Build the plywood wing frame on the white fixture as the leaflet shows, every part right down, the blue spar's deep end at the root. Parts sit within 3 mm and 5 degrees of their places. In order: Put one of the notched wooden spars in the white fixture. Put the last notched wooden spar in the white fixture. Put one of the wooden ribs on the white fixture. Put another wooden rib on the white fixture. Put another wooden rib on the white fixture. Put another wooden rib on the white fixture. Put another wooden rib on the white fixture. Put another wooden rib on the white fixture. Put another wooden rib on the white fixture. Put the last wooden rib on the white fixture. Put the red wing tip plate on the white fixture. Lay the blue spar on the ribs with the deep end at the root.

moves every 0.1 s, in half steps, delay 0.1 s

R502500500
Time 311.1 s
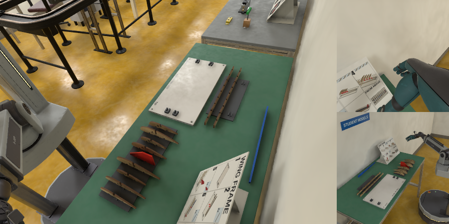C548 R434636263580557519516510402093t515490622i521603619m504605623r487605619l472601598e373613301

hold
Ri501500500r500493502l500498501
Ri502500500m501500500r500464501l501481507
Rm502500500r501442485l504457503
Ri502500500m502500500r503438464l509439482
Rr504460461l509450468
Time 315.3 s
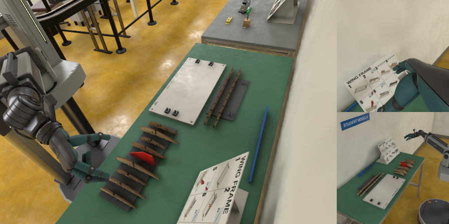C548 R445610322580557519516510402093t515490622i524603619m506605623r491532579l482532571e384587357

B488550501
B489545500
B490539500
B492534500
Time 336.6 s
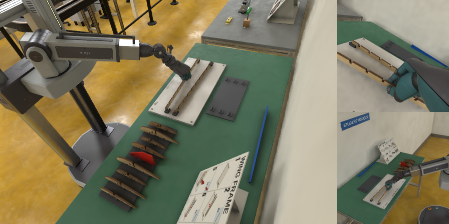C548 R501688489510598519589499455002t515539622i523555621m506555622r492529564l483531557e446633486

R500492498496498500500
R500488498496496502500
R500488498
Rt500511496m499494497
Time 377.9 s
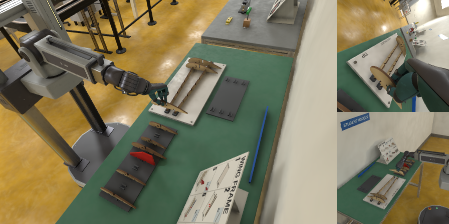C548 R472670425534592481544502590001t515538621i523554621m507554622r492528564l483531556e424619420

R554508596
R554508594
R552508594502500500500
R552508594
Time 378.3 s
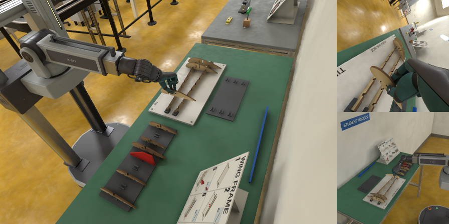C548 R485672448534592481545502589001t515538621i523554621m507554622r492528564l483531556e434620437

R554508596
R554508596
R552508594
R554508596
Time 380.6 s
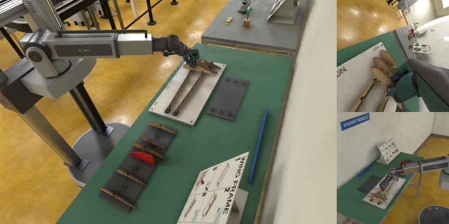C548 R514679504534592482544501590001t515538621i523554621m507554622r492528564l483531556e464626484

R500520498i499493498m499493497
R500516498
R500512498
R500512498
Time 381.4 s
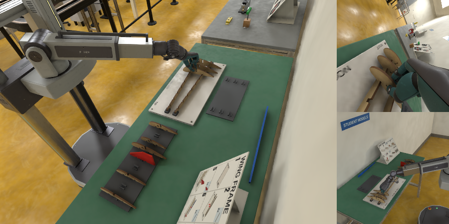C548 R514685504534592482545500589001t515538621i524554621m507554623r492528564l483531556e463632484

hold
Rt501515494
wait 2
R504502494502500500500
R506498494506500502500
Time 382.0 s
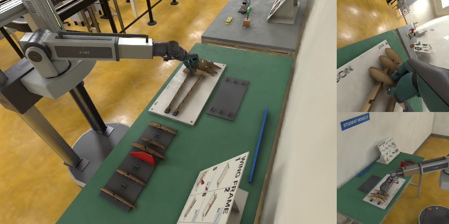C548 R514686504534592482545500589001t515538621i524554621m507554622r492528564l483531556e463633484

R506494492510500506500
R508492492512500506500
R506492494512500506500
R504494494510500504500
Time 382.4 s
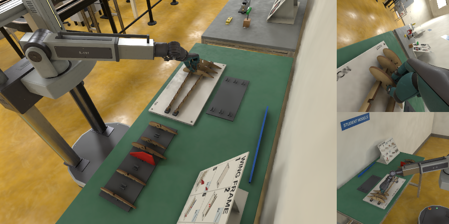C548 R515685504531594488545496589001t515538621i524554621m507554623r492528564l483531556e465632481

hold
R502498498502500502500
Rm498491496
hold
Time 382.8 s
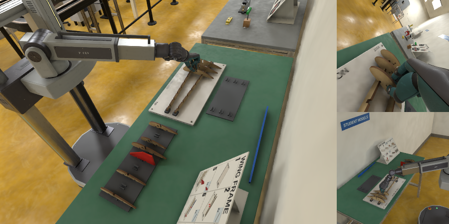C548 R515685504530595492545493589001t515538621i524554621m507555623r492528564l483531556e466632479

hold
Rm500493496
R500500498498500496500
R498500498496500492500
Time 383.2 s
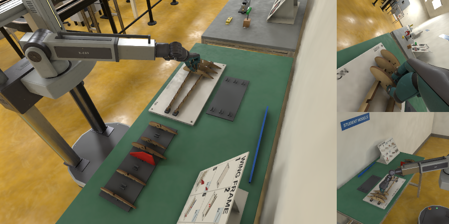C548 R515684504529595492545493589001t515538621i524554621m506554623r492528564l483531556e466632479

R496500498494500488500
R498498500494500488500
R498502500496500490500
R500508500
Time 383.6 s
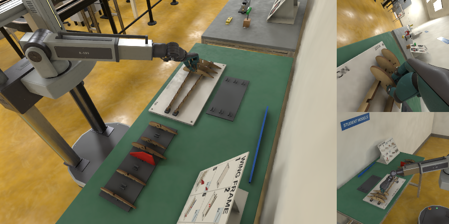C548 R514684504536592488545494589001t515538621i524554621m506554623r492528564l483531556e463633481

R500512498
R502514498
R502510498
hold
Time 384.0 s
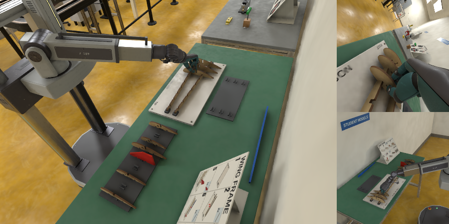C548 R514687504538592488545493589001t515538621i524554621m506554622r492528564l483531556e461635481

hold
Rt500508497i499497499m500496498r500500499
Rt500499500i500499500m500499500r500500499
Ri500501500m500501500r499500500
Rr499500500
Rt500500499i500501501m500501500r500500499
Rt500499500i500501501m500502500r500500499
Rt500495500i500505501m500505500r501500500l500500501
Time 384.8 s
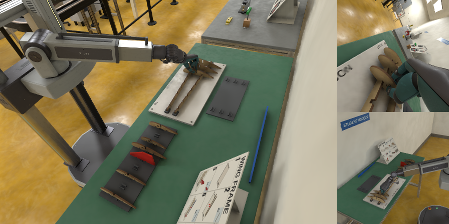C548 R514687504538592488545493589005t515536621i524555621m506556623r492528565l483531556e462635481

Rt500490500i500511502m500509500r500501506l500500502
R498498498t500491500i500511501m500510500l500500507
Rt500495500r499503507l500501510
Rt500500501r499502508l499501508
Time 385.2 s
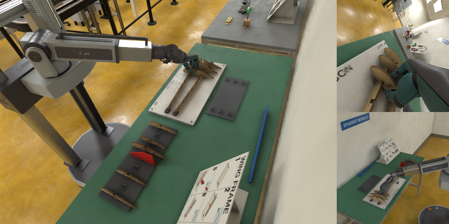C548 R514687504538592488545493589024t515527621i524566623m506565623r492529570l483531560e461635481

hold
Rr500501504l500501502
R500500498l500501504
R500492498
R500478498r500500501
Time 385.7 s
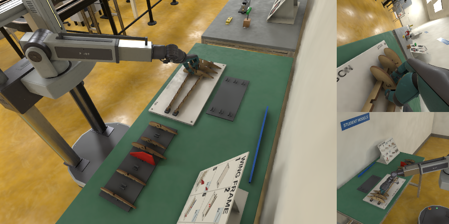C548 R514687504538592488545493589025t515528622i524567623m506567623r491531577l482532567e461635481

R498462494
R496448488
R486450466498500500500t500504499i500496499m500497500l500500501
R470464434i499495499m500499500r500500499
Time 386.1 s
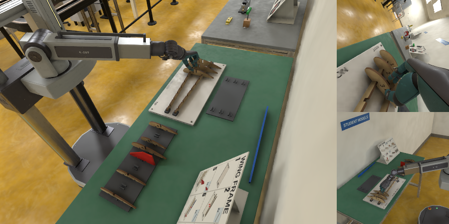C548 R514679503538592488545493589025t515528622i524567623m506567623r491531578l482533570e460629481

R458482410t501510497i499492499m500496499r500499497l501499499
R452494402498500502500t500501500i500499500m500498500r500500499l500500501
R454502402t500503499i500499500m500498499l501500500
R454504402t500507498i500497499m500495499r500499497l501500498
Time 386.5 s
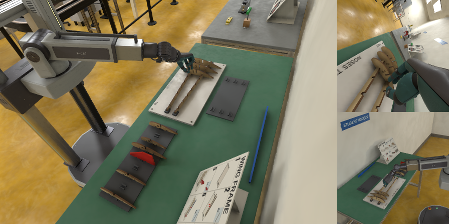C548 R505674487538592487545494589013t516535621i523561622m506564622r492531577l482532569e452624467

R456504402498502502500t500498501i500502500m500500501r500500501l500500501
R454504402m500501501r500500501
R454504402
R454504400498500502500
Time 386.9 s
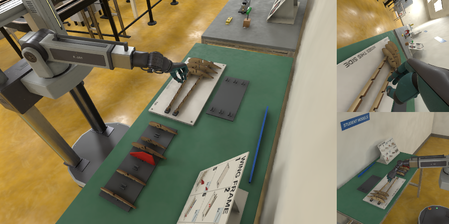C548 R496675466538592486545495589013t515534621i523562622m506563623r492531578l482532570e443624451

R454504400
R454504402496500502500
R454504402
R456504402
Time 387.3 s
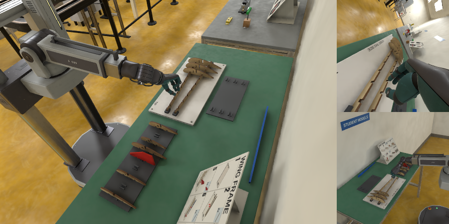C548 R485675445537592485545496589017t515532622i524564623m506564623r492531579l482532570e434624435

R454506400498502502500
R454506400
R456504402
R456504402496500502500
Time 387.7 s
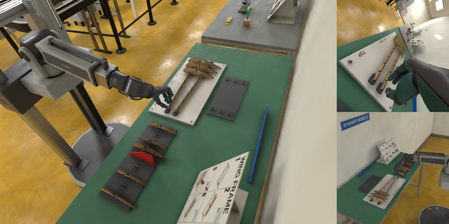C548 R475676425537591484546497589017t515532622i524564623m506564623r492531579l482532570e425625419

R454504400
R454504400
R456504400498502504500
R456504402
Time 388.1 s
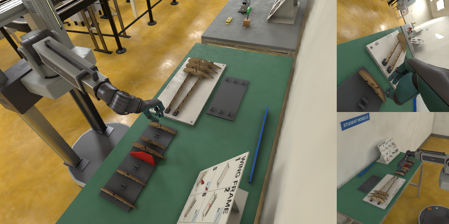C548 R465677404537591483545498589017t515532622i524564623m506564623r492531579l482532570e418625402

R456506404
R456508404496500502500
R462510416
R474512440
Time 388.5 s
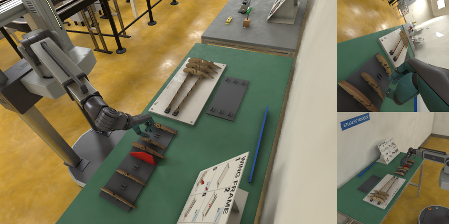C548 R455678383536592482546499589017t515532622i524564623m506564623r492531579l482532570e411626385

R484512464
hold
hold
hold
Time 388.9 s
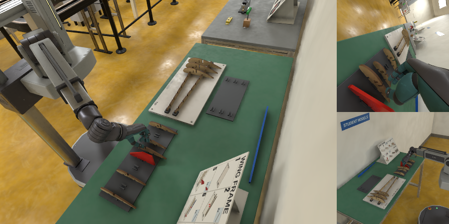C548 R451680375536592481546500589017t515532622i524564623m506564623r492531579l482532570e408627377

R502500498
hold
hold
R504500500
hold
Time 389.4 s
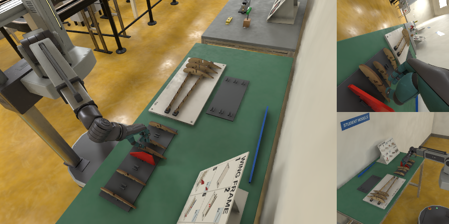C548 R451680375535592481546501589017t515532622i524564623m506564623r492531579l482532570e408627377

hold
hold
R500514500
R500528500502502500500
R502536500
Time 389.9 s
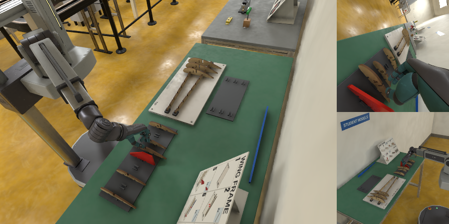C548 R451681375535592481546501589017t515532622i524564623m506564623r492531579l482532570e409628378

R502538500500500500500
R500532500
R500522500
R500512500
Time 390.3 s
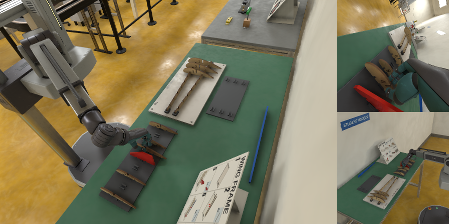C548 R451687375536592481547500588017t515532622i524564623m506564623r492531579l482532570e409634377

hold
hold
Rt500504500i500498500m500497500
Rt500505500i500497500m500495500
Rt500505500i500496500m500495500
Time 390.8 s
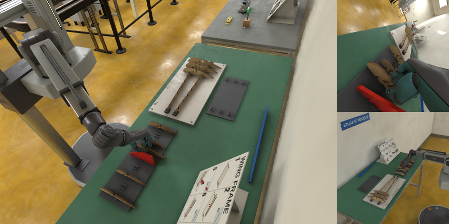C548 R451690375535592481547500588017t515532622i524564623m506564623r492531579l482532570e409636378

Rt500504500i500496499m500495500
Rt500504500i500496499m500495500
Rt499504500m500495500
Rt499499500i500501500m500499500
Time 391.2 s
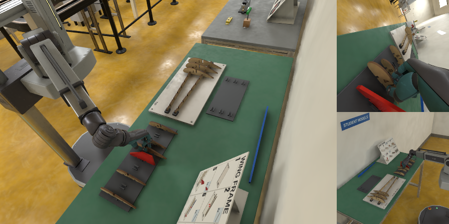C548 R451690375535592481547500588005t516538622i524558622m506557623r492531579l482532570e409636378

hold
hold
hold
hold
